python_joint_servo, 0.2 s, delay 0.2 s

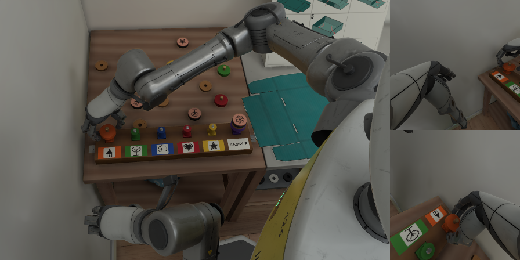R joints 41 51 -64 107 52 -45 10, 606 -149 845, 1 -1 -100, 58 82 0, 49, tips 13 18 134, 25 83 136, 7 84 136, -11 43 70. L joints 2 7 -57 134 -34 -105 80, 410 46 926, 19 -29 -94, -86 -51 -2, 104, tips 9 10 133, 25 -112 135, 6 -113 135, -11 -113 131. Torso joints 792. Base. Camera 202 209 1718, 19 -48 -86, -88 -47 7
right.servo_j([0.722, 0.883, -1.109, 1.872, 0.915, -0.781, 0.175])
right.gripper.move(0.049)
right.move_thumb(0.013, 0.018, 0.134)
right.move_index(0.025, 0.083, 0.136)
right.move_middle(0.007, 0.084, 0.136)
right.move_ring(-0.011, 0.043, 0.070)
left.servo_j([0.029, 0.123, -0.987, 2.330, -0.588, -1.827, 1.392])
left.gripper.move(0.104)
left.move_thumb(0.009, 0.010, 0.133)
left.move_index(0.025, -0.112, 0.135)
left.move_middle(0.006, -0.113, 0.135)
left.move_ring(-0.011, -0.113, 0.131)
torso.move(0.792)
base.move(0.000, 0.000, 0.000)

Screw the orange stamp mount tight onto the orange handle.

right.servo_j([0.718, 0.881, -1.104, 1.872, 0.914, -0.784, 0.190])
right.gripper.move(0.047)
right.move_thumb(0.013, 0.019, 0.134)
right.move_index(0.025, 0.081, 0.136)
right.move_middle(0.007, 0.082, 0.136)
right.move_ring(-0.011, 0.043, 0.071)
